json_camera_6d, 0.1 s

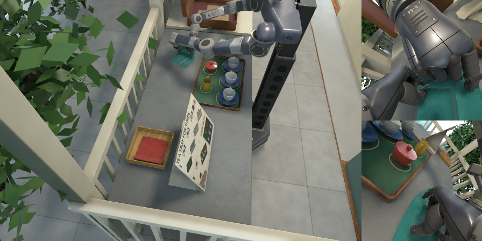R 87 -501 1860, -10 57 82, -16 80 -57, 54, tips 15 0 124, 15 94 125, 6 43 74, -9 40 66, -22 39 60. L -7 -510 1887, 0 58 82, -19 80 -57, 0, tips 16 -38 123, 17 -54 123, 7 -45 63, -10 -43 56, -22 -42 51. Base. Camera 1270, 0 -57 -82
{"right": {"position": [0.087, -0.501, 1.860], "rotation": [0.982, 0.190, -0.009, -0.160, 0.803, -0.575], "gripper": 0.054, "thumb": [0.015, 0.000, 0.124], "index": [0.015, 0.094, 0.125], "middle": [0.006, 0.043, 0.074], "ring": [-0.009, 0.040, 0.066], "little": [-0.022, 0.039, 0.060]}, "left": {"position": [-0.007, -0.510, 1.887], "rotation": [0.981, 0.159, -0.107, -0.192, 0.800, -0.568], "gripper": 0.000, "thumb": [0.016, -0.038, 0.123], "index": [0.017, -0.054, 0.123], "middle": [0.007, -0.045, 0.063], "ring": [-0.010, -0.043, 0.056], "little": [-0.022, -0.042, 0.051]}, "base": [0.000, 0.000, 0.000]}

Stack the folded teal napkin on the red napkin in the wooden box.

{"right": {"position": [0.084, -0.495, 1.863], "rotation": [0.981, 0.191, -0.008, -0.161, 0.802, -0.576], "gripper": 0.055, "thumb": [0.015, -0.001, 0.124], "index": [0.015, 0.095, 0.125], "middle": [0.006, 0.043, 0.074], "ring": [-0.010, 0.040, 0.066], "little": [-0.021, 0.039, 0.059]}, "left": {"position": [-0.007, -0.510, 1.888], "rotation": [0.981, 0.159, -0.107, -0.192, 0.801, -0.568], "gripper": 0.000, "thumb": [0.016, -0.042, 0.122], "index": [0.017, -0.051, 0.122], "middle": [0.007, -0.045, 0.063], "ring": [-0.010, -0.043, 0.056], "little": [-0.022, -0.042, 0.051]}, "base": [0.000, 0.000, 0.000]}
